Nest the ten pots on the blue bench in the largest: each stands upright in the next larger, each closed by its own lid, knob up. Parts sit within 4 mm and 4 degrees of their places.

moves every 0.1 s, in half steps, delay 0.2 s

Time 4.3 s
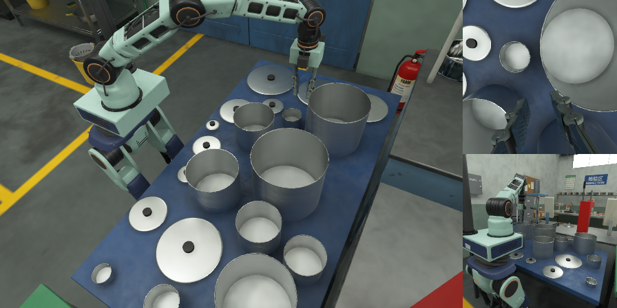C550 R547685467499600500592501461032e463596454

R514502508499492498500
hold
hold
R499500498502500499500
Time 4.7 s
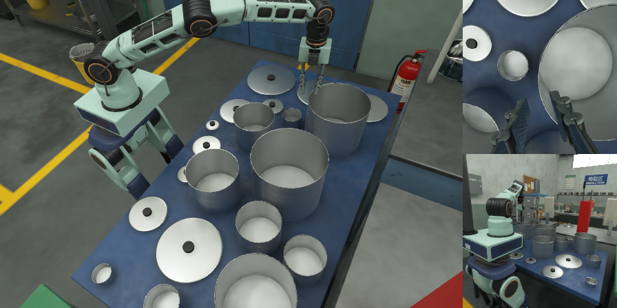C550 R554687471499600500597500474032e468605458

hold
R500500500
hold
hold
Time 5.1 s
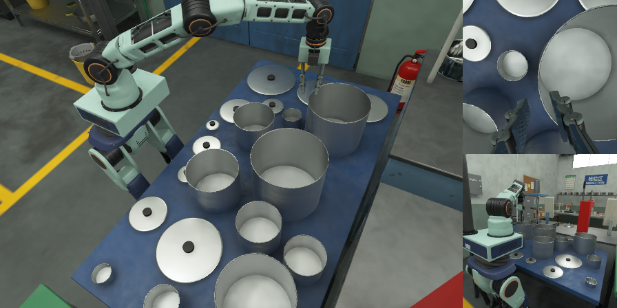C550 R554687471500600500597500474032e468604458

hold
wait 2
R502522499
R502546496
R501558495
